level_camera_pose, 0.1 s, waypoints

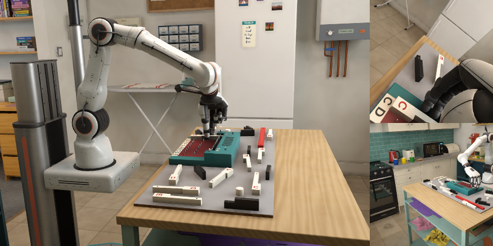R 82 373 1415, -1 100 1, 23 -1 97, 17, tips 21 48 177, 34 86 178, 9 85 178, -14 58 91, -30 55 82. Base. Camera 434, -1 22 97, 100 3 0
R521593604499600501523499597017t500500500i500500500m500500500r500500500l500500500 B500500500

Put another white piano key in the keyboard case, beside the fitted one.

R521592603499600501523499597022t500497500i500503500m500504500r500500502l501500501 B501500500
